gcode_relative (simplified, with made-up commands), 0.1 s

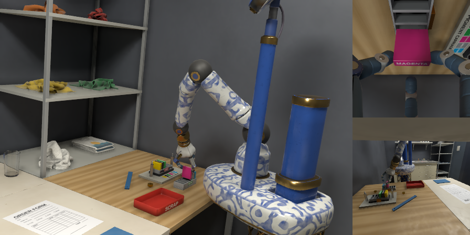R 443 4 97, 18 -47 -86, 96 -9 25, 46, tips 0 -33 147, 30 19 147, -22 12 145. Base. Camera -920 1199 687, 77 -61 -19, -60 -79 10

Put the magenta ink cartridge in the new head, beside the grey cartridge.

G91 G1 X-0.9 Y0.6 Z-2.7 A0.0 B0.0 C0.0 S31.0
